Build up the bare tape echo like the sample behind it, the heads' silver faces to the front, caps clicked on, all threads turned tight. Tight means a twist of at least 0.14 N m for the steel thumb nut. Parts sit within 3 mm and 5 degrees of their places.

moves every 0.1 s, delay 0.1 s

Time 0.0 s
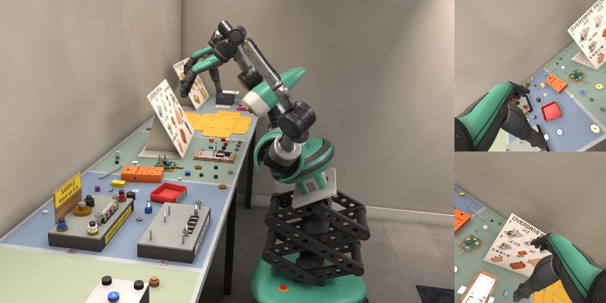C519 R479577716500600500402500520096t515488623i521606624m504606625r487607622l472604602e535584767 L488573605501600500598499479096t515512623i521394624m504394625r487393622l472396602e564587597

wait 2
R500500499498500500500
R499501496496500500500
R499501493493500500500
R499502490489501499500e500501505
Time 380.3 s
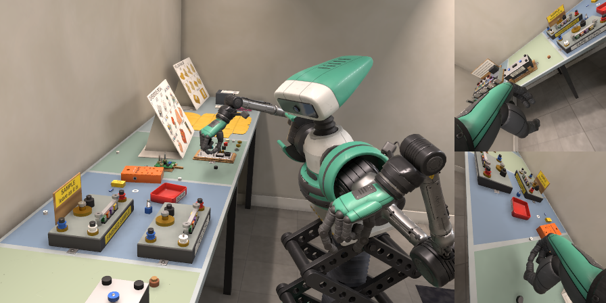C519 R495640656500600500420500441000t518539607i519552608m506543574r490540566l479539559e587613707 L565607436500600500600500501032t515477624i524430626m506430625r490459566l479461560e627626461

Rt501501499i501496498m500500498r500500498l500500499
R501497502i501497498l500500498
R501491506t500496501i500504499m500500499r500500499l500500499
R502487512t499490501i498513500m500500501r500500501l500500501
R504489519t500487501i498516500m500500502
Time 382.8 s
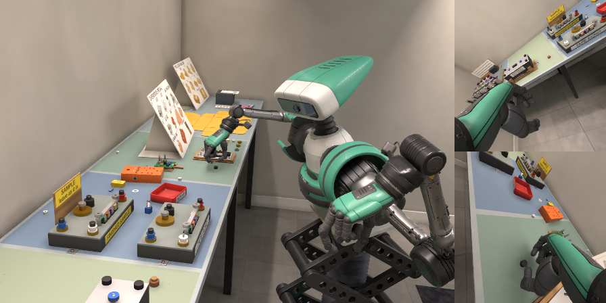C519 R499656675500600500420500441015t517526607i517568608m506543574r490540566l479539559e599615704 L566607436500600500600500501032t515477624i524430626m506430625r490459566l479461560e627626461

R500516499
R501513500
R501507500
hold
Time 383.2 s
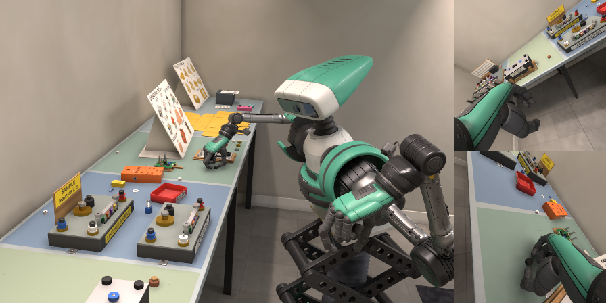C519 R499663674500600500420500441015t517526607i517568608m506543574r490540566l479539559e599615704 L566607436500600500600500501032t515477624i524430626m506430625r490459566l479461560e627626461

hold
hold
Rt500505500i500496501
hold
Ri500496501
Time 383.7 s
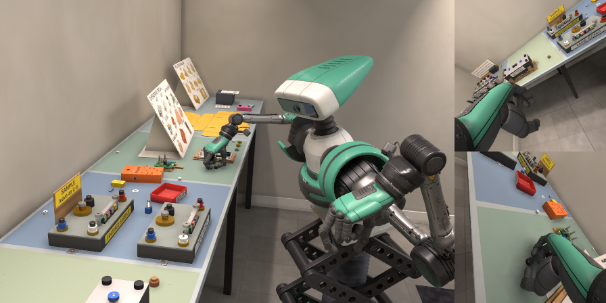C519 R499663674500600500420499441012t517528606i517566607m506543574r490540566l479539559e600615704 L566607436500600500600500501032t515477624i524430626m506430625r490459566l479461560e627626461

Ri500495501
hold
Rt500501500i500495500
Rt500502500i500495500
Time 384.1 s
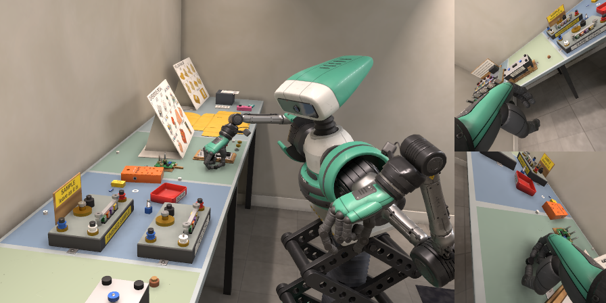C519 R499663674499600500420499441007t517531606i518562608m506543574r490540566l479539559e600615704 L566607436500600500600500501032t515477624i524430626m506430625r490459566l479461560e627626461

Rt500503500
Rt500499500i500500501
Rt500501499i500498499m500500499r500500499l500500499
Rt501503498i501496498m500500497r500500497l500500497
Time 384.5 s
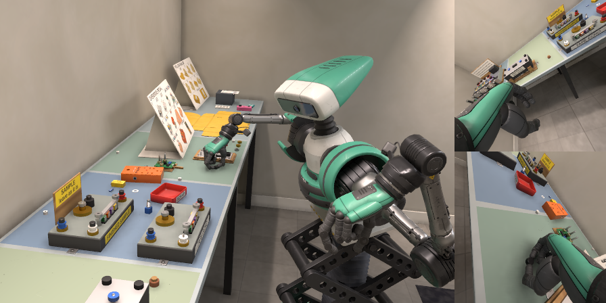C519 R499663674499600500420499441005t517532606i518560608m506543574r490540566l479539559e600615704 L566607436500600500600500501032t515477624i524430626m506430625r490459566l479461560e627626461

Rl501500497
R500497500t501504499m500500497r500500497
R500487499i500496499m500500497r500500497l501501498e498503500
R499475496t500503499m500500497l500500498
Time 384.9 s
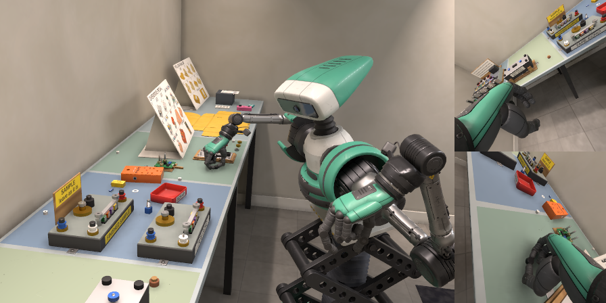C519 R499662674500600500420500441004t518533606i519559607m506543571r490540562l479539556e600615704 L566607436500600500600500501032t515477624i524430626m506430625r490459566l479461560e627626461

R498467492t500501499i500498500m500500497r500500497l500500498
R496464484m500500497r500501498l500501498
R495463474m500501498l500501499
R494465461m500501500r500502500e475495506
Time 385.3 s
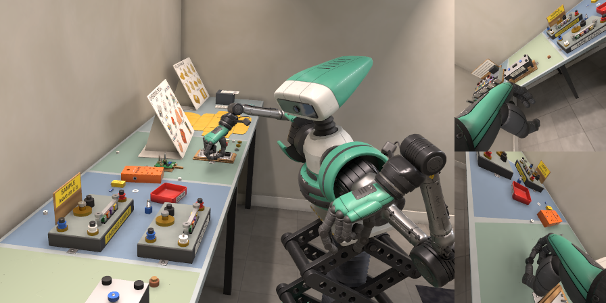C519 R498649670500600500420500441004t518533606i518560608m506543567r490540559l479540554e597615705 L566607436500600500600500501032t515477624i524430626m506430625r490459566l479461560e627626461

R493470449e466495506
R492476439e457491505
R491484432e448488503
R491489428e441488499
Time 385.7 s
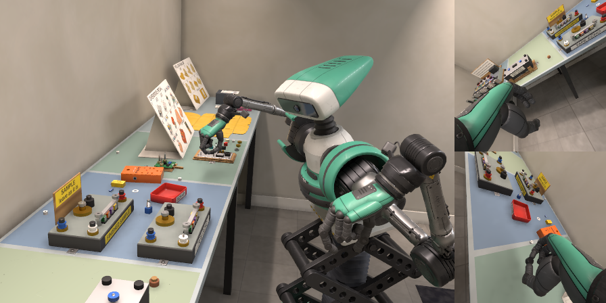C519 R495638649500600500420500441004t518533606i518560608m506544567r490542560l478541554e584612707 L566607436500600500600500501032t515477624i524430626m506430625r490459566l479461560e627626461

R492493427
R494498426
R494499425t500501500i501496498
R495499425t500502500m500500499
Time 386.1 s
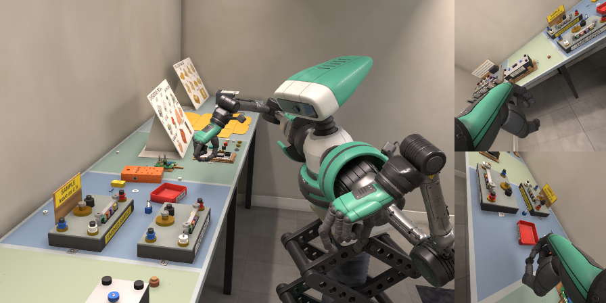C519 R491636620500600500420500440004t518533606i518560608m506544567r490542560l478541554e559607706 L566607436500600500600500501032t515477624i524430626m506430625r490459566l479461560e627626461

R495500425t500502499r500500499l500500499e430485458
R496499425t500503499i501496498m500500498r500501498e435483449
R496499425t500504498m500500497r500501497l500501498e441484442
R496500425i501495497e449487438
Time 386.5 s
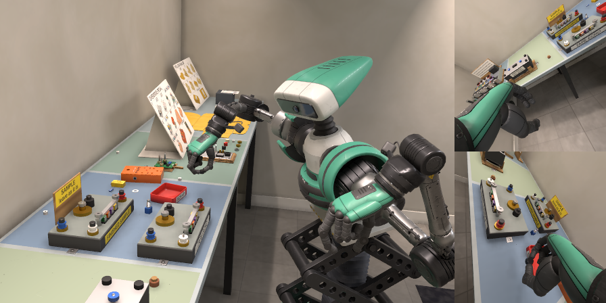C519 R488636590501600500420501440004t518533606i519559608m506544566r490542558l478541553e530601690 L565606436500600500600500501032t515477624i524430626m506430625r490459566l479461560e627626461

R496501426m500501498e457489433
R496500426e465491429
R496500426e473492428
R495500425e481493427
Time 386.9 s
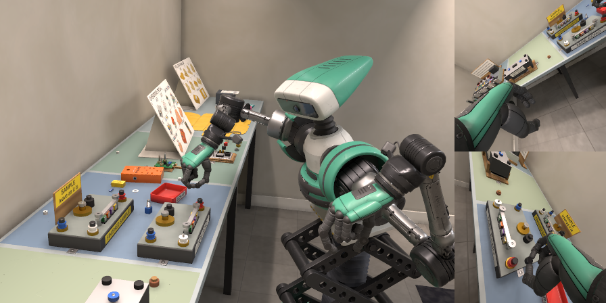C519 R487636560501600500420501440004t518533606i519559607m506545563r490543557l478542552e511596664 L565607436500600500600500501032t515477624i524430626m506430625r490459566l479461560e627626461

R495499425e489494427
R495500427e496498428
R495500429e503499430
R495503436e508501436
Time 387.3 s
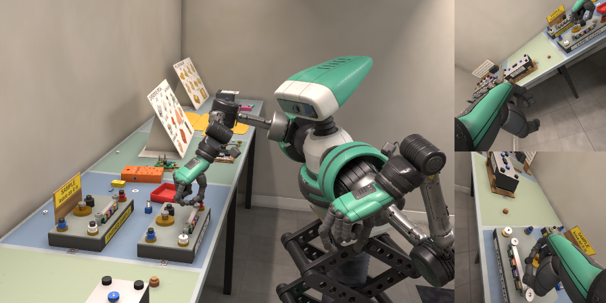C519 R485636531501600500420501440004t518533606i519559607m506545563r490543557l478542552e505594635 L565607436500600500600500501032t515477624i524430626m506430625r490459566l479461560e627626461

R496506445
R496510460
R496512475
R496511488
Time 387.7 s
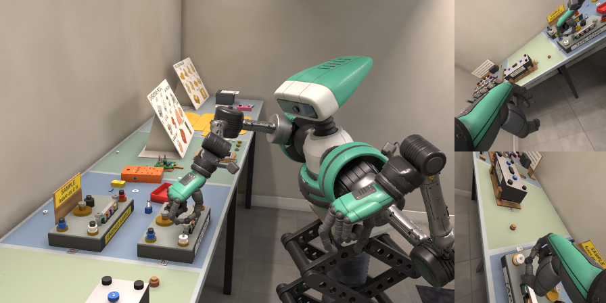C519 R483639510501600500420501440004t518533606i519559607m506545563r490543557l478542552e509596612 L566607436500600500600500501032t515477624i524430626m506430625r490459566l479461560e627626461

R498508495i500496499r500501499l500500499
R499504499t500502500i500498500m500499501r499500500l501500500
R499502500500500501500m500499502r500499502l501499502
R499500501m500499503
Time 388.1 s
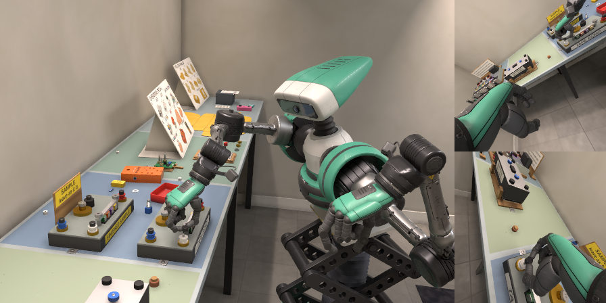C519 R483642508500600500420500440004t517533606i518559608m506545564r490543557l478542551e509598608 L565607436500600500600500501032t515477624i524430626m506430625r490459566l479461560e627626461

Rm500500503r500499503l500499502
hold
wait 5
R500501500499500500500
R499502501498500501500
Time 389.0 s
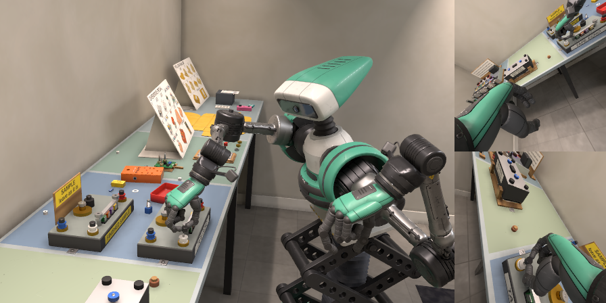C519 R482642508500600500420500440004t517533607i518559608m506544567r490541560l478540554e509598609 L565607436500600500600500501032t515477624i524430626m506430625r490459566l479461560e627626461

R499503501498500501500
R499502501498500501500
R499502501
R500503501
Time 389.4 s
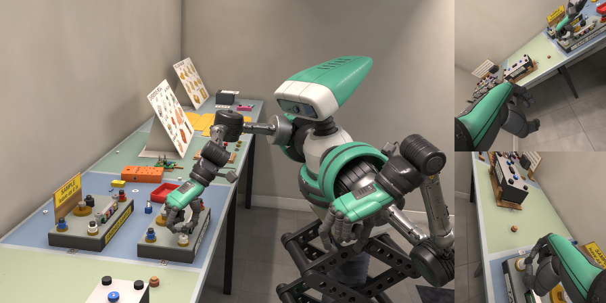C519 R482643508499600497420497440004t517533607i518559608m506544567r490541560l478540554e509598610 L565607436500600500600500501032t515477624i524430626m506430625r490459566l479461560e627626461

R500503500
R500503500
R500503500
R500504500
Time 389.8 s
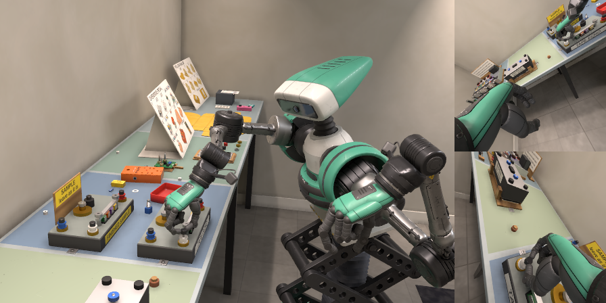C519 R482644508498600497420497440004t517533607i518559608m506544567r490541560l478540554e509599610 L565607436500600500600500501032t515477624i524430626m506430625r490459566l479461560e627626461

hold
hold
hold
R501501501t500502499m500500501l501500501
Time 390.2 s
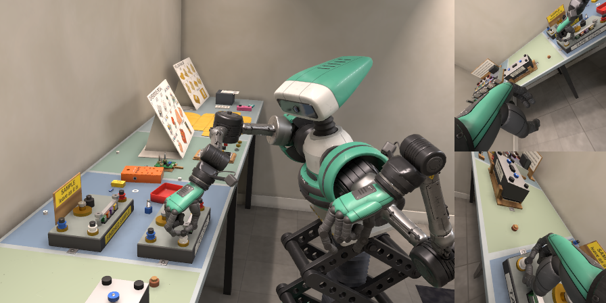C519 R482645508498600497420497440004t517533607i518559608m506544567r490541560l478540554e508600610 L565607436500600500600500501032t515477624i524430626m506430625r490459566l479461560e627626461

R501502501t500501500i500499500l500500501
Rt500499500i500501500m500500499l500500499
R500500500t500498500i500501500m500500499l500500499
R500496499t500497500i500502499
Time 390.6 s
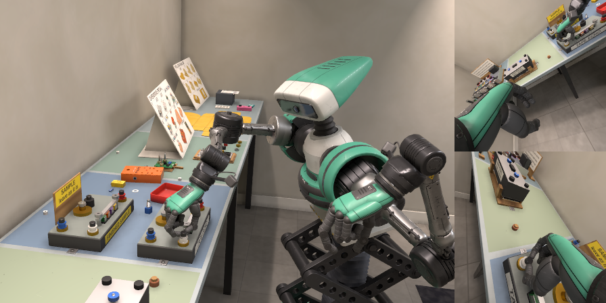C519 R482646508498600497420497440005t517532607i518560608m506544567r490541560l478540554e508600611 L565607436500600500600500501032t515477624i524430626m506430625r490459566l479461560e627626461

R499494499t500497500i500503500
R497492497502500499500t500494501i499506500m500500502r500500501l500500501
R494493494504500498500t500495500i499507500m500499504r500499503l500500503
R492495492t500497499m500500505r500499504
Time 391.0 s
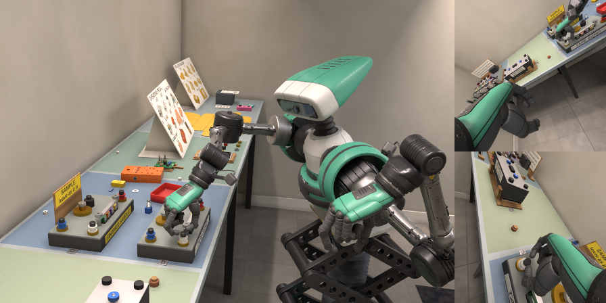C519 R481644508499600498420498440010t517529607i518563608m506544567r490541560l478540554e509599609 L566607436500600500600500501032t515477624i524430626m506430625r490459566l479461560e627626461

R492499492m500500505r500498503l500500503
R495502495r500500502
R498504498m500500502r500500502l500500502
R500506500m500500501l501500501
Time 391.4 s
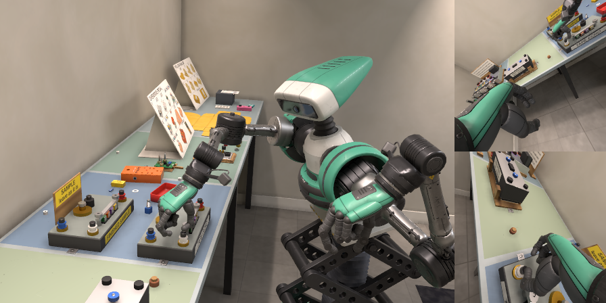C519 R479643505501600501420501440016t517525606i517568608m506544573r490540564l478540557e511599604 L565607436500600500600500501032t515477624i524430626m506430625r490459566l479461560e627626461

R500508500e500500500
R500511500t500500501m500500501r500500501l501499501
R499514500
R499515500
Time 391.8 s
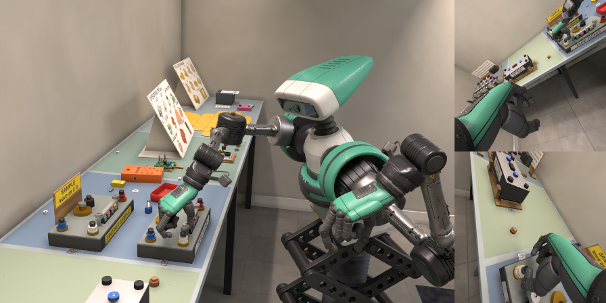C519 R479644505500600500420500440015t517526604i517568608m506544574r490540566l479540558e511599604 L566606436500600500600500501032t515477624i524430626m506430625r490459566l479461560e627626461

R498516499
R497516499
Rt502498505
Rt502497506
hold
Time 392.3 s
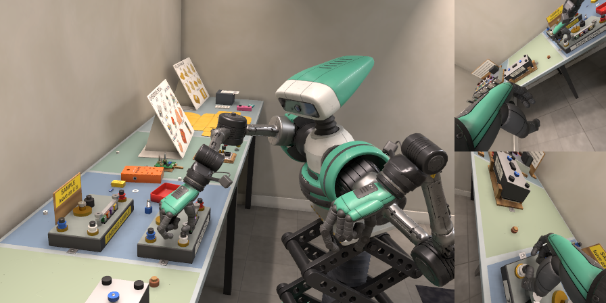C519 R479645505501600500420501440013t516528603i517568608m506544574r490540566l479539559e511600604 L566606437500600500600500501032t515477624i524430626m506430625r490459566l479461560e627626461

Rt503496507
hold
Rt503495507
R497514499t502488508i499506500
R497510499t501483508i499509500
R498505499t501482508
R500500500t500483506
